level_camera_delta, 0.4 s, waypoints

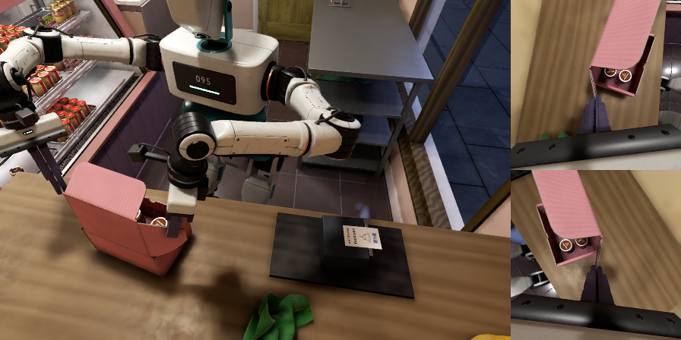R -460 565 471, 16 95 -26, -77 -5 -64, 2. L -170 566 354, -29 95 -8, -11 5 99, 2. Base. Camera 767, 1 73 69, 100 -1 0

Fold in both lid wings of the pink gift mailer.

R531500514500558497499 L488500530502442503498 B500500500
